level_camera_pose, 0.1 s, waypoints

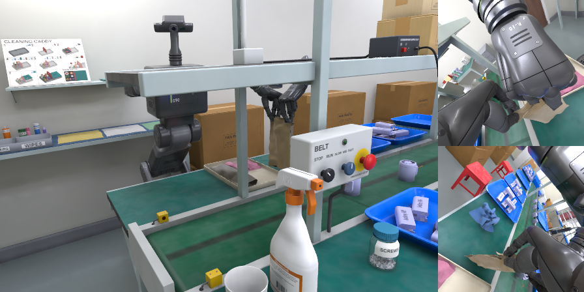R 219 236 1240, 12 97 -23, 87 1 49, 0, tips 14 34 126, 23 47 125, 9 51 127, -10 43 56, -22 42 51. L 258 233 1164, 3 100 -5, 83 0 56, 0, tips 16 -31 124, 23 -45 124, 7 -45 124, -10 -43 56, -22 -42 51. Base. Camera 461, -1 27 96, 100 5 0
R555559560512597477587501549000t500500500i500500500m500500500r500500500l500500500 L565558541503600495583500556000t500500500i500500500m500500500r500500500l500500500 B500500500

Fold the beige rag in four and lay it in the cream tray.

R550564556511597479587501549000t503524492i498494498m497488494l501499502 L559564537502600496583500556000t501483495i498506498m498506496 B500501500
